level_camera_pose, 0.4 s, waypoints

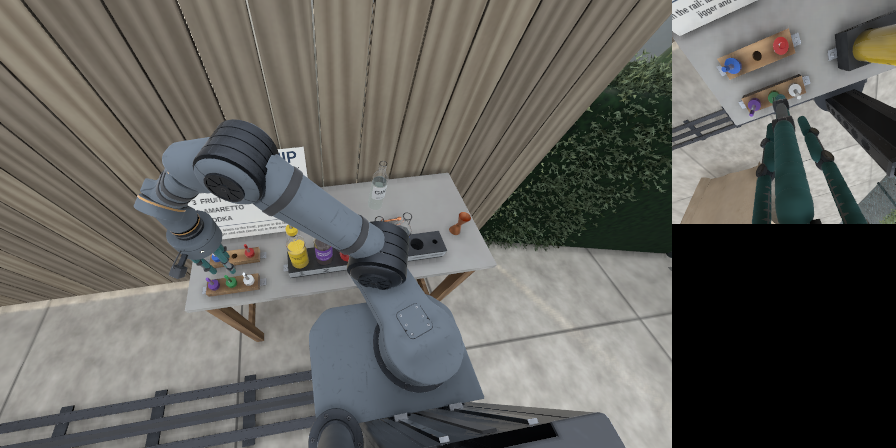R -320 680 301, 1 100 0, 85 -1 52, 46. Camera 839, 0 84 54, 100 0 0
R420670325501600500585499552046

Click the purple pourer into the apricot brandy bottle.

R404685322500600500588500548046
